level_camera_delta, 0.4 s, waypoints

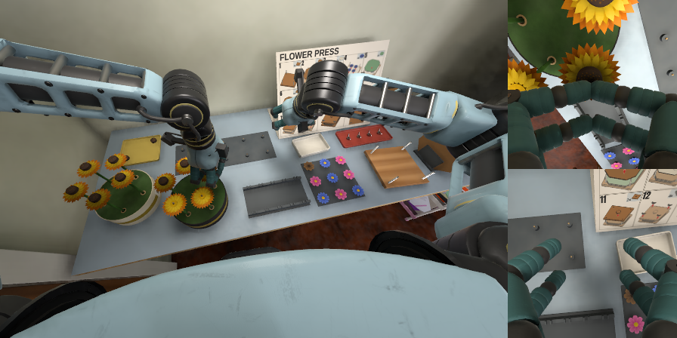R 106 368 388, -7 84 54, 99 0 13, 58, tips 19 -37 131, 19 37 131, -19 37 131, -19 -37 131. L -105 390 220, -1 100 1, 23 -1 97, 0, tips 19 4 107, 19 -7 107, -19 -6 108, -19 6 108. Base. Camera 550, 0 86 51, 100 0 0

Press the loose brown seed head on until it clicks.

R500500501500500500499t500500500i500500500m500500500r500500500 L500497500500500499500t500497499i500505498m500504496r500495497 B500500500
